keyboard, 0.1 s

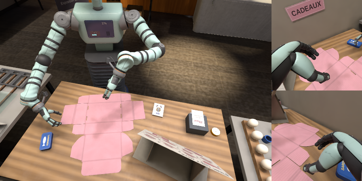R -437 804 409, 63 76 15, 30 -7 -95, 56, tips 13 6 105, 17 75 106, 4 74 105. L -137 613 475, -46 88 6, 11 -1 99, 51, tips 13 -8 104, 17 -73 105, 4 -71 105. Base. Camera 1689, 3 78 62, 100 -4 0

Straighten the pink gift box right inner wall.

R> f1 x8 thumb 0 1 0 index -1 1 0 middle 0 -1 0 L> d7 f6 j1 x8 thumb 0 -2 0 index 0 -2 -1 middle 0 2 0
